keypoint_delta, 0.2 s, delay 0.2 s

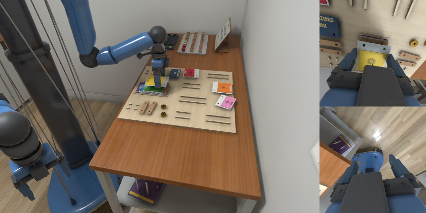R -343 536 320, 0 100 0, -75 0 -66, 94. L -24 555 870, 0 100 0, -23 0 -97, 89. Base. Camera 626, -3 64 77, 100 5 0

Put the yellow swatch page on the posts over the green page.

R500500500 L501506500501500504498500495 B500500500
